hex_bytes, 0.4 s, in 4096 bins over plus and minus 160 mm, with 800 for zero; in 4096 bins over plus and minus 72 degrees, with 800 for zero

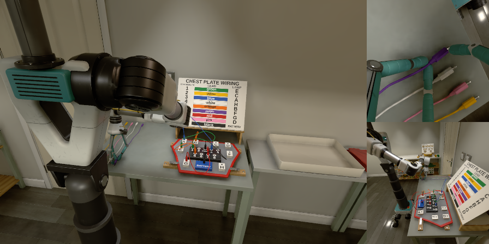R -347 679 873, -3 97 -23, -93 -11 -34, 25, tips 0 -6 200, 37 21 200, -6 4 200. Base. Camera 1549, 1 46 89, 100 -2 0

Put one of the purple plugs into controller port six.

81380F77C74F91D7FEDB580080080080880D802800800800800800800
